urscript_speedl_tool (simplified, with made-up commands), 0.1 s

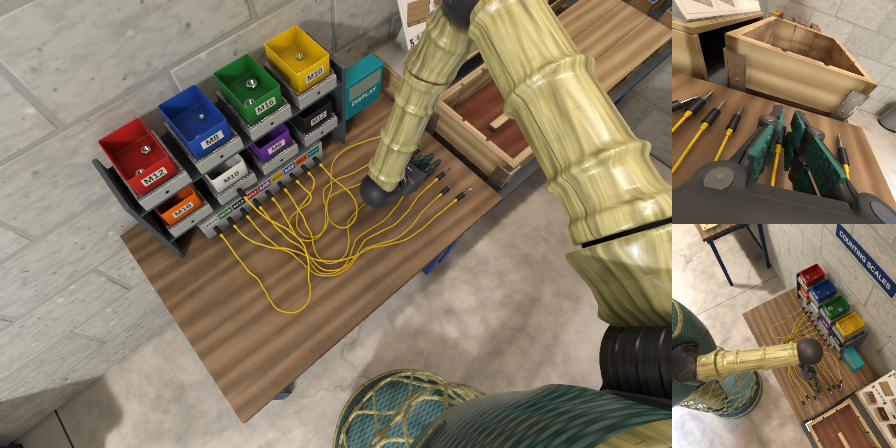R 242 927 584, 68 45 58, 65 0 -76, 12. Camera 984, -2 92 40, 100 2 0

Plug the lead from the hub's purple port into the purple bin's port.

speedl(in_tool([0.145, -0.018, -0.110, 0.16, -0.02, -0.09]), a=5)
rq_move(255)
